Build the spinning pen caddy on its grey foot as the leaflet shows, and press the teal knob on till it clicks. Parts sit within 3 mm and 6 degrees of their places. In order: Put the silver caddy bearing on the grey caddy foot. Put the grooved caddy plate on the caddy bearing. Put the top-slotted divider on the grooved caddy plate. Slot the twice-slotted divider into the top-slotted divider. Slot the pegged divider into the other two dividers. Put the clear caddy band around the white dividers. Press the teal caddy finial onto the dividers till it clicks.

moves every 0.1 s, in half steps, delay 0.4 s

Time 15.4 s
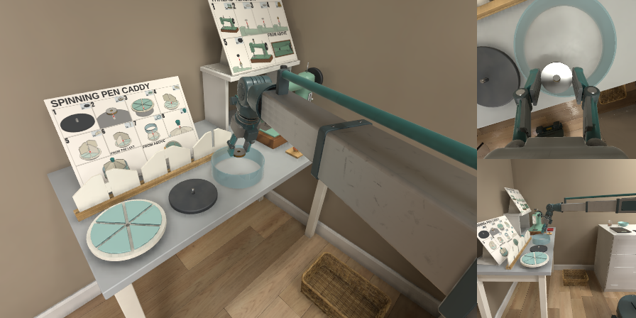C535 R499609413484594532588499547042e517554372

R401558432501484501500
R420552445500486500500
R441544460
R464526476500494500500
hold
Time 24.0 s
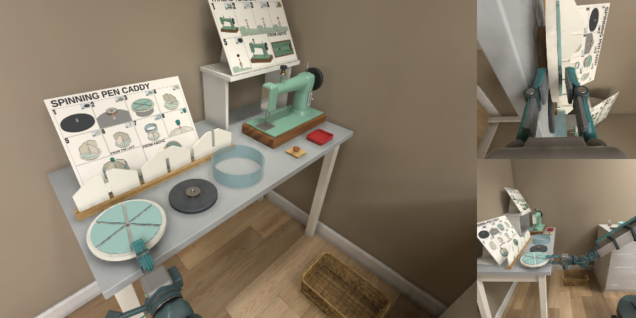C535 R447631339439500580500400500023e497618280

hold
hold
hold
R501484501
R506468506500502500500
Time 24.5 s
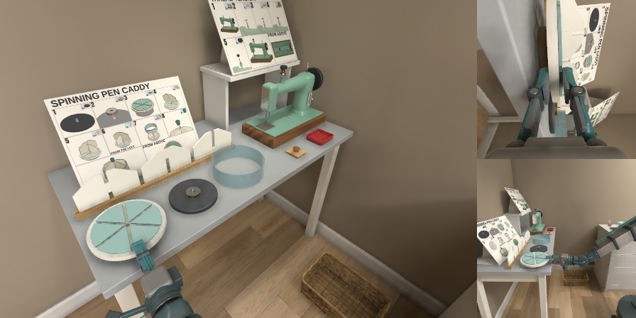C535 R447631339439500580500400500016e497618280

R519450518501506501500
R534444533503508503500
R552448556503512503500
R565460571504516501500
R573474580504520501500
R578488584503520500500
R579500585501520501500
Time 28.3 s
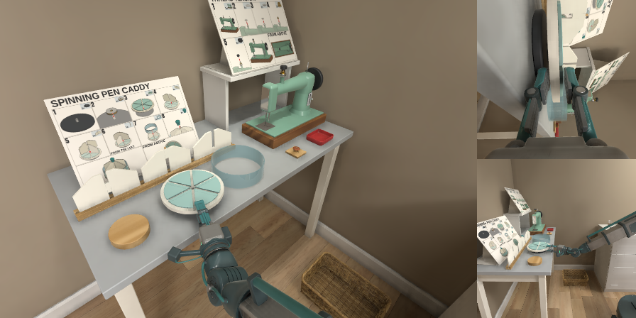C535 R478631372462500593500400500021e512618302

R533480437497502497500
R540458444493506493500
R543438464489510489500
R540424494481516482500
R533418518477520475500
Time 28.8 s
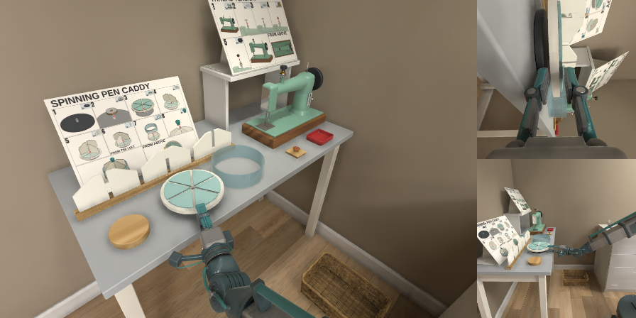C535 R480630366462500593500400500021e515616296

R522426538473520471500
R513436546471520469500
R506446556470518468500
R501454562470516468500
R497458572464514465500
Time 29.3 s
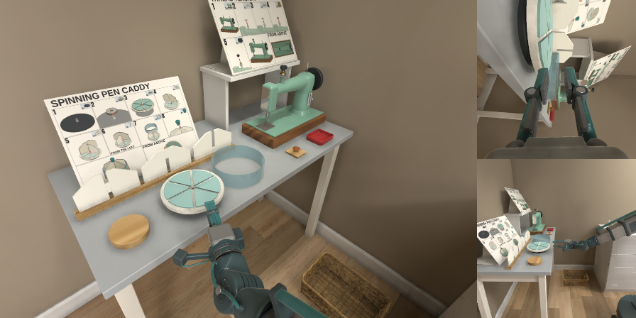C535 R487620362470511595491401509021e518602291

R491462584460512461500
R487464596454510458500
R480468612447506454500
R474472625438502451500
R468476633431494453500
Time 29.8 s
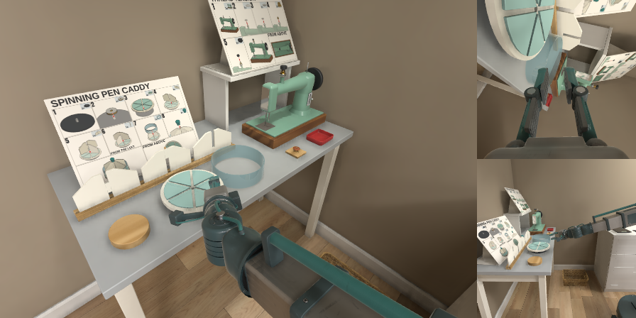C535 R489608373487534593474408530021e511582301

R464482638426488459500
R462486639423482464500
R461492641420480473500
R458496641422480480500
R457502639425482486500
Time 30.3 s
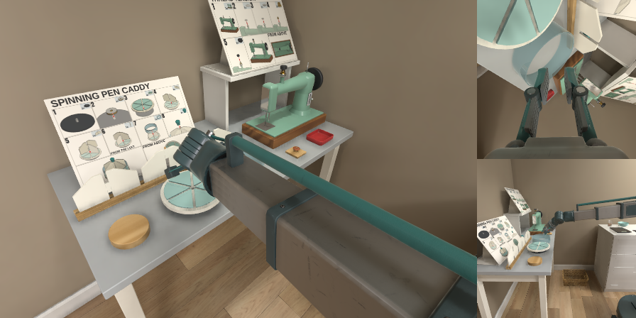C535 R486602395506565576452436559021e496562332

R458506635439484491500
R458508627452490495500
R465508605470494499500
R473508580
R482506550
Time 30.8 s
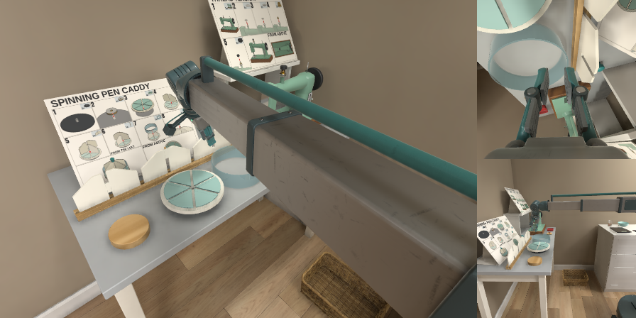C535 R477601425515594531435486574021e480547390

R492504526497500500500
hold
R500500503
hold
hold
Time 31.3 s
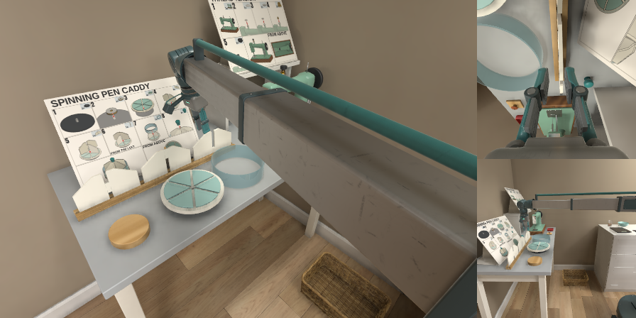C535 R471603442515598515432499573021e474547412

hold
R503512503
R504526504501500499500
R506538506
R506544508
R506546508
R507544507
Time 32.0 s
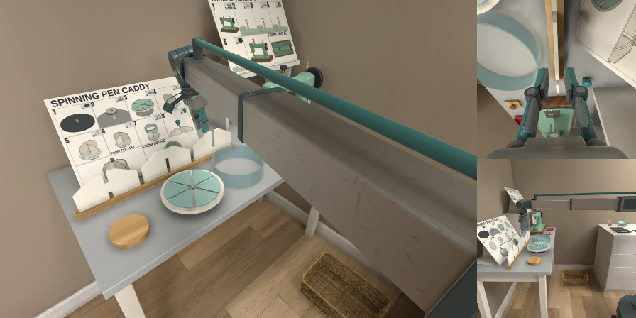C535 R472603443515598515432500573021e475548413

R506538506
R504530504
R503518503
hold
hold
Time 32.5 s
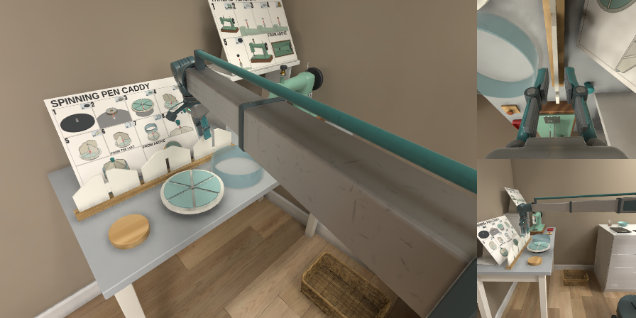C535 R473611444516597515432500573021e475554414

R500502500500500500478
hold
hold
R500500500
hold
hold
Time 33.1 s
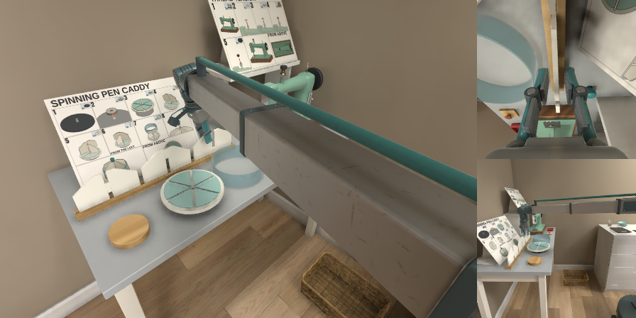C535 R473615445516597515432500573021e476558414

hold
hold
hold
hold
R500480500
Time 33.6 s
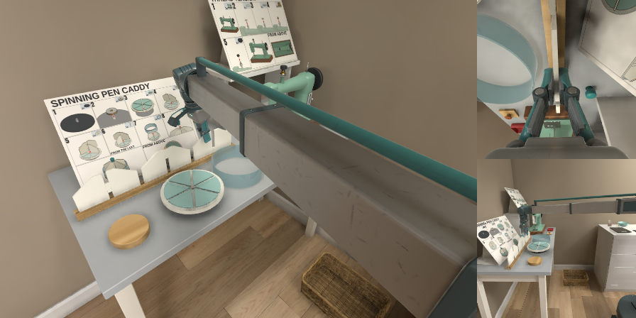C535 R473615445516597515432500573005e476558414

R501456499
R500422494
R498394487
R494374472500502500500
R491368452
R486378425500504500500
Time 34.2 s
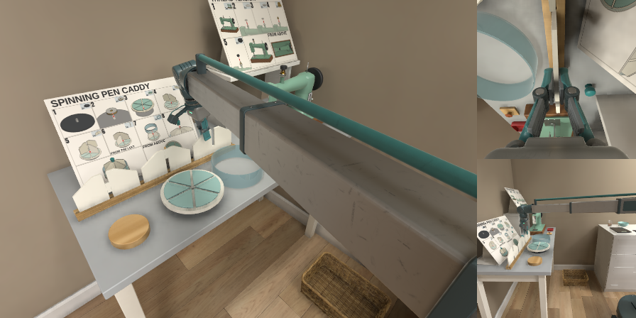C535 R473610445516598515432500573005e476553414

R483400400
R480434377
R477466363
R475500356499498499500
R474526355
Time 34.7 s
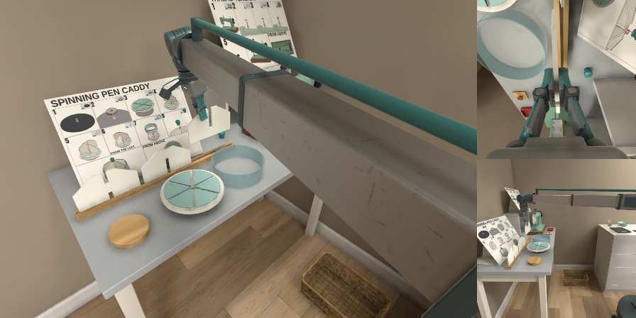C535 R472588437516598515433499574005e475536408

R475550359
R477568366500498500500
R480582380
R481588396500498500500
R488582424500498500500
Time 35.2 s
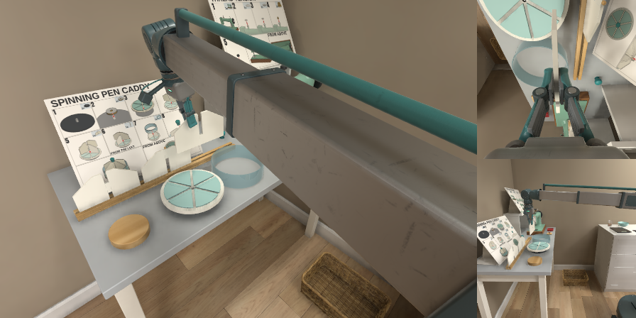C535 R467586408516597515432500574005e471531378

R491568449
R495544473500498500500
hold
hold
hold
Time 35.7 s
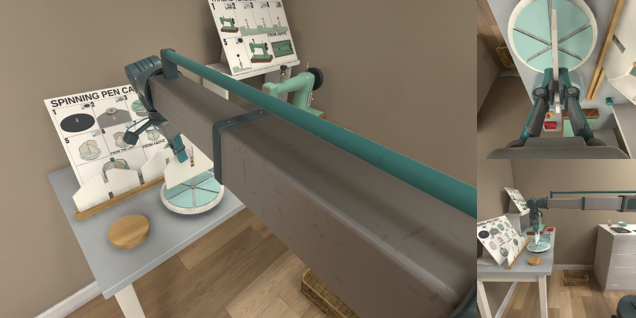C535 R463600390516597516432500573005e469543362

hold
R500502500
R501504501
R500508503500502500500
R500510503
R499510501
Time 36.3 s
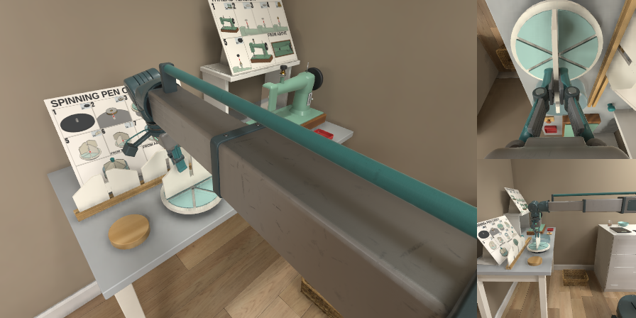C535 R463604387516597516431500573005e469548358

R500512500
R500512500
R500512500
R500512500
hold
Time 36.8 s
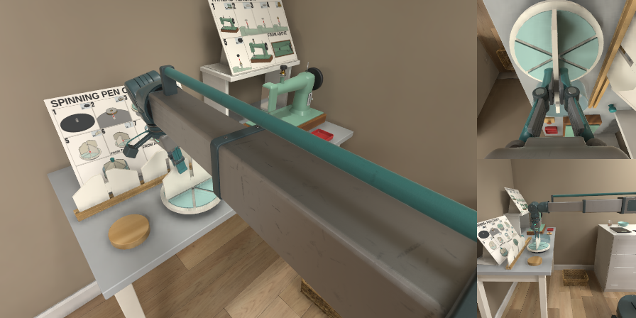C535 R463606388516597515432500573005e469550359

hold
hold
R500504500500500500514
R500504500500500500509
hold
hold
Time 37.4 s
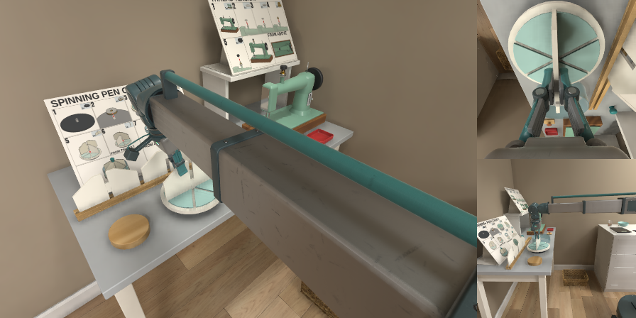C535 R463608388516597516432500573005e469551359

hold
hold
R500490500
R500472500
R500454500
R500440500
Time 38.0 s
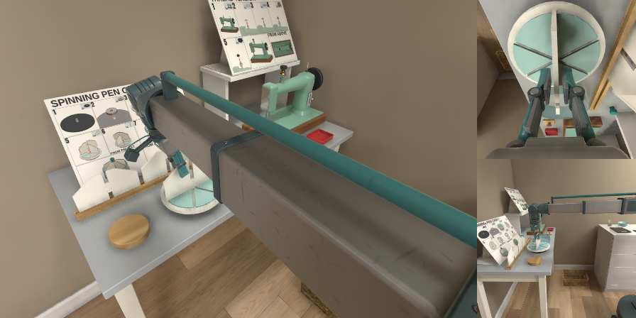C535 R463608388516597516432500573015e469552359

R490432499499500501500
R473428496
R443430492497498506507
R411438489494498509500
R384454485493498510500
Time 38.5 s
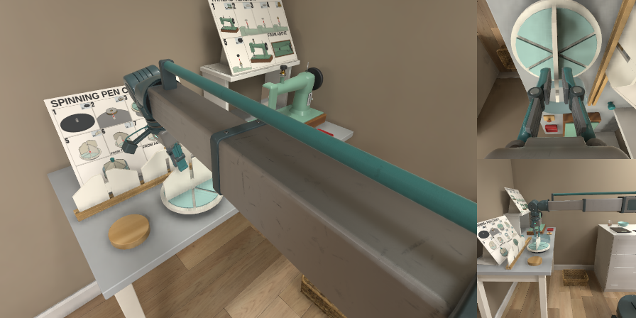C535 R463601388516597516432500573015e469547359

R368472484490500513500
R360492484487500513500
R358508482487500513500
R358524482487502513500
R360540481487502513500
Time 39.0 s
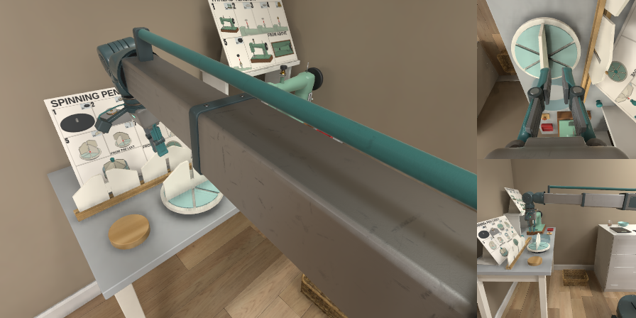C535 R449589386512598513431499573015e460535359

R370550482489502511500
R380556483489502509500
R399556486490500507500
R421548490
R448534494497498503500
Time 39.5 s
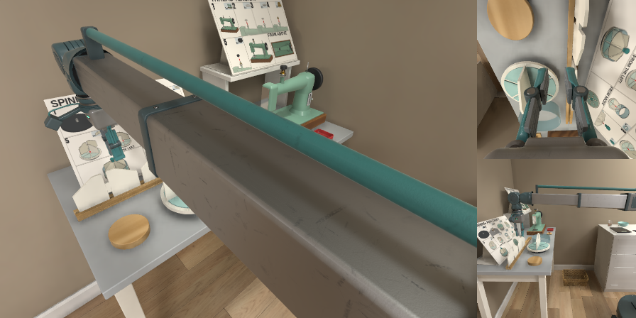C535 R422592383504600505432499573022e439535361

R472520498
hold
R496504499
hold
hold
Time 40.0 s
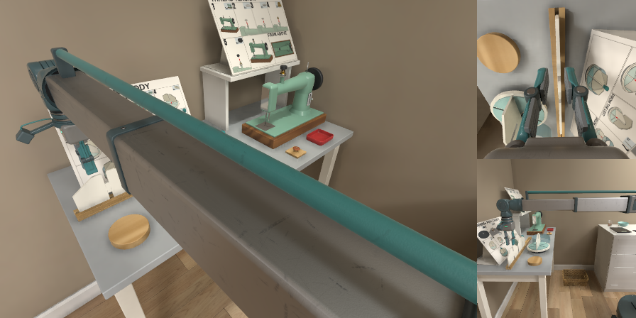C535 R405602380500600500432500573022e423544363

hold
hold
R501514501
R503526500
R503540500
R500544500
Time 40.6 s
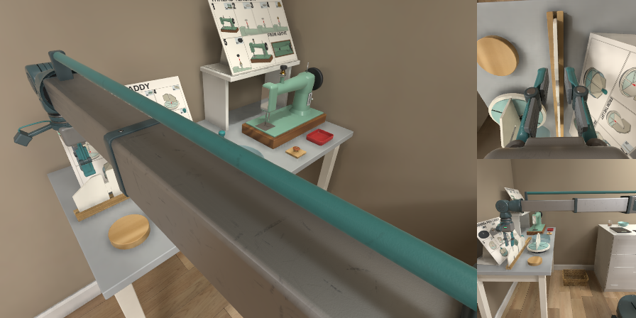C535 R404602380500600500432500573022e422545363

R500546500
R500546500
R500540500
R500530500
R500518500
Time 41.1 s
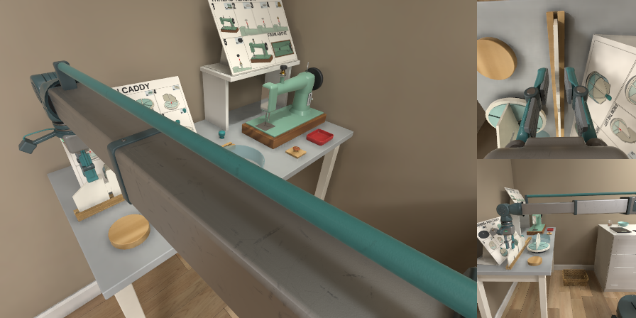C535 R404608380500600500432500573022e422550363

hold
hold
R500502500500500500478
hold
hold
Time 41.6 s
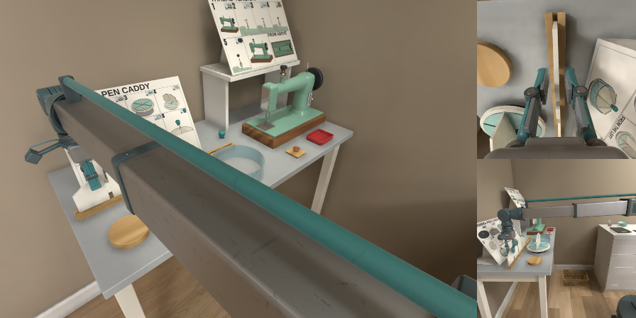C535 R404615380500600500432500573022e422556363

hold
hold
hold
hold
hold
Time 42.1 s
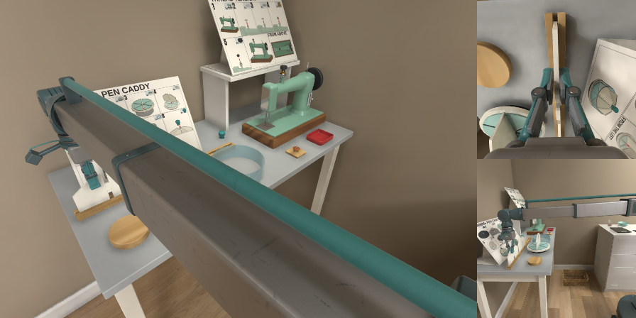C535 R404615380500600500432500573005e422556363

R500480500
R500456500500498500500
R503422500500490500500
R506396500500478500500
R511390500500466500500
R516392501500456500500
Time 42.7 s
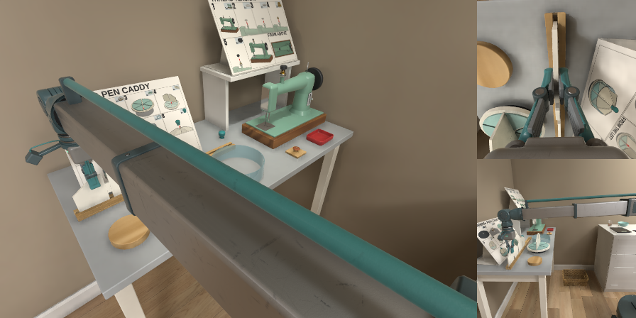C535 R404614380500600500432500573005e422555363

R523402502500450500500
R527408504500448500500
R537414502500446500500
R544418504500446500500
R558424503500446500500
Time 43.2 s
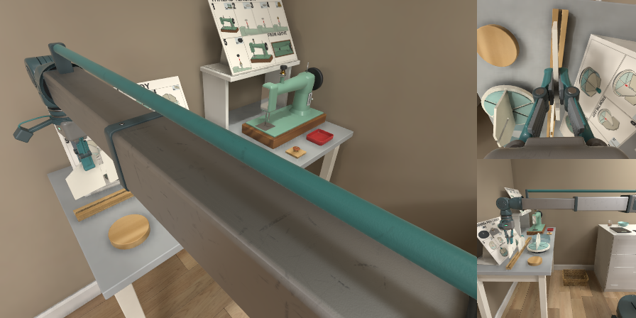C535 R406595380500600500419500559005e424537363

R568434505500446500500
R579444507500446500500
R588456507500446500500
R595470508500446500500
R601480508501446499500
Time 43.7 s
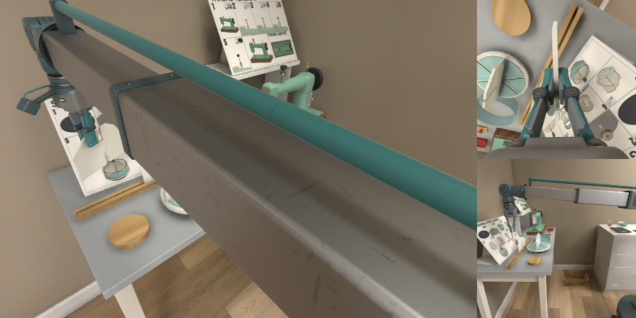C535 R413580381500600500405500530005e430525363

R610494510501448499500
R619504510501452499500
R632516511500464500500
R640524511500480500500
R643532511500496500500
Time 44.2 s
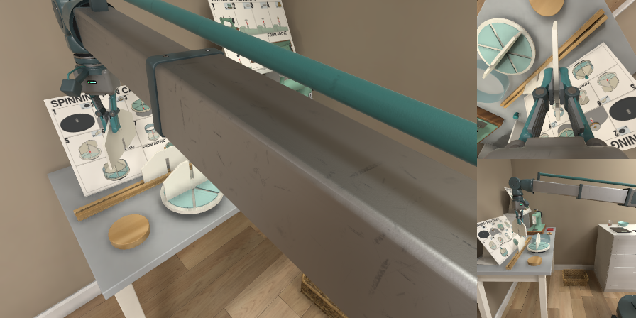C535 R431572382500600500400500491005e450518364

R636534509500506500500
R612530508501510499500
R585524507
R551516505501506499500
hold
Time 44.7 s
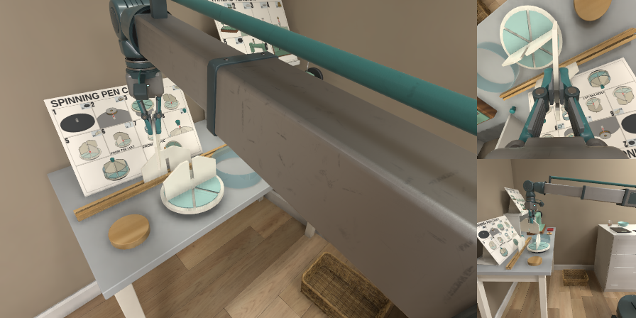C535 R457575384499600500404499473005e474522364

hold
R503500500
hold
hold
hold
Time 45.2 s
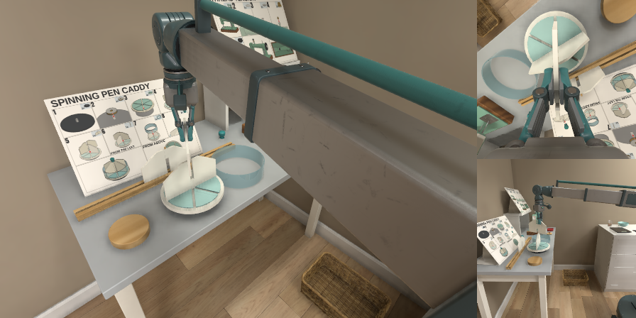C535 R471579385500600501403500478005e484525364

R500506500499500501500
R500512500497498500500
R499518501
R497522500
R499528499500500500500
R500536500
R500546500
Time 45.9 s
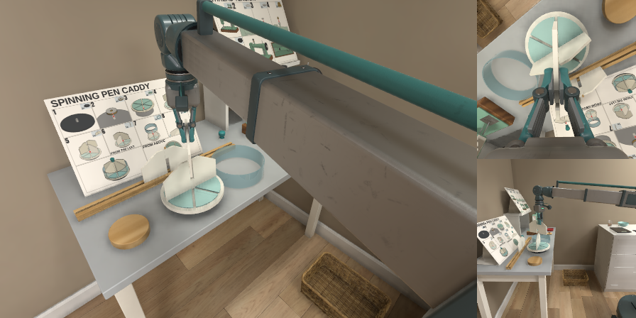C535 R471580385500600500403500477005e484525364

R500552500
R500558500
R500560500
R500560500
R500560500
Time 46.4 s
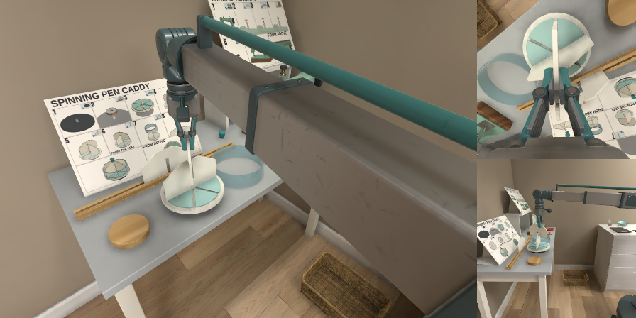C535 R471588386500600499403500477005e484532365

R500558500
R500554500
R500544500
R500536500
R500526500
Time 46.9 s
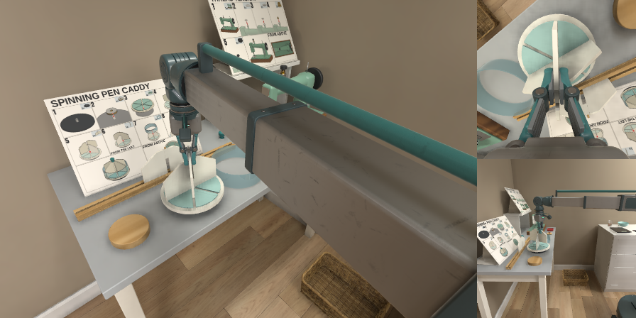C535 R471600386500600499403500477005e484543365

R500520500
R500514500
hold
hold
hold
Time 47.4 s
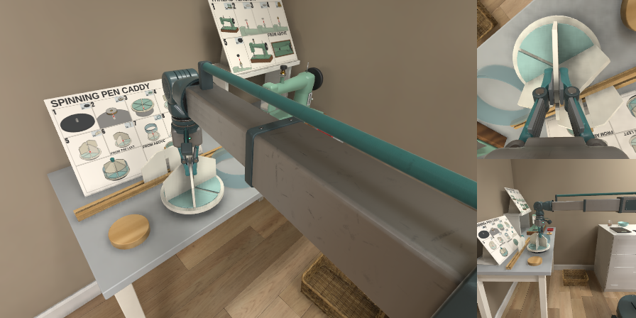C535 R471607386500600500403500477005e484549365

hold
hold
hold
R500502500500500500514
R500502500500500500509
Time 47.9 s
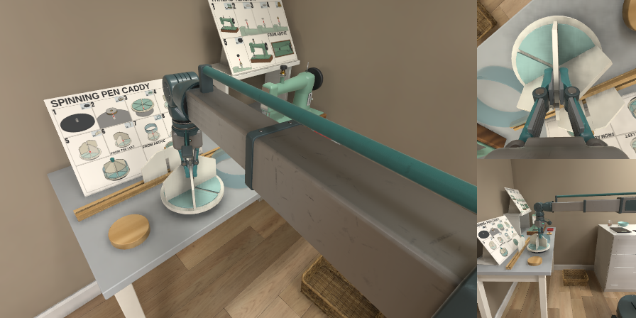C535 R471608386500600500403500477005e484550365

hold
hold
hold
hold
R500490500
R500470500
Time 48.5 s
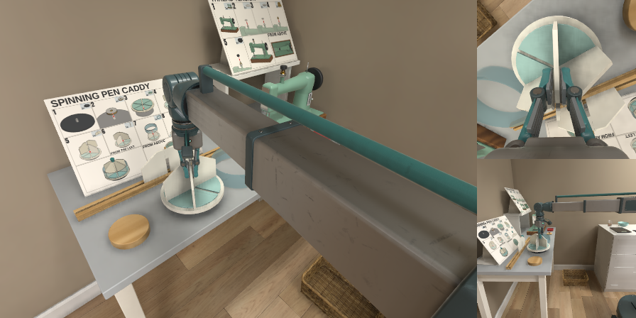C535 R471608386500600500403500477015e484550365

R500450500
R500434500
R489424509500510500500
R472414523500524500500
R451418542500544500507
R434430556500562500500
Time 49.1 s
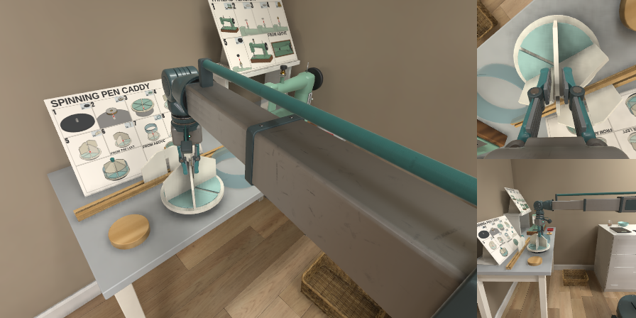C535 R471602386500600500403500477015e484545365

R422456566500576500500
R413482572500582500500
R412508573500586500500
R413532572500586500500
R419552566499584501500
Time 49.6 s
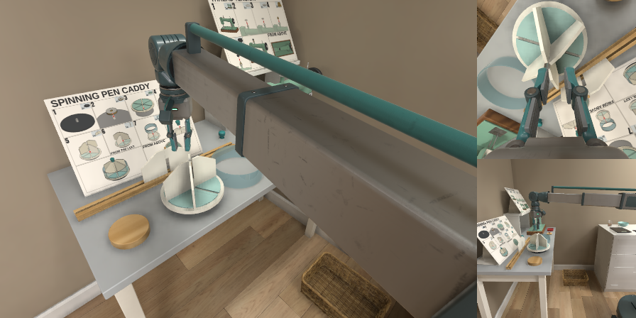C535 R462588393500600500400500506022e476532372

R426566562499578501500
R436570555501564501500
R450566543501542501500
R466548529501524501500
R482528516
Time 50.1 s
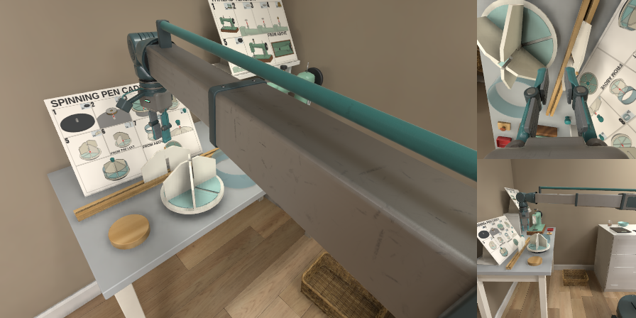C535 R446593407500600499419500558022e460537386

R492514506500504500500
hold
hold
R500500500
hold
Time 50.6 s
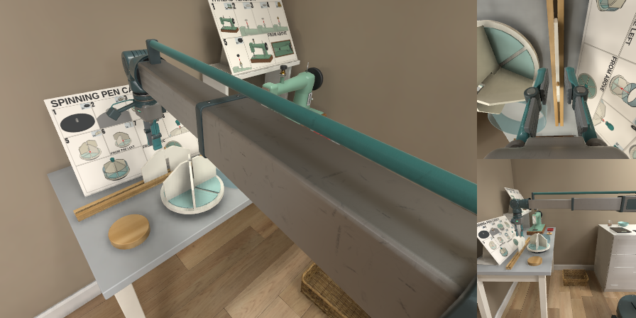C535 R439602412499600500432499573022e454545392

R500506500
R500518500
R501532499
R500542500
R500546500
R500546500
R500542500
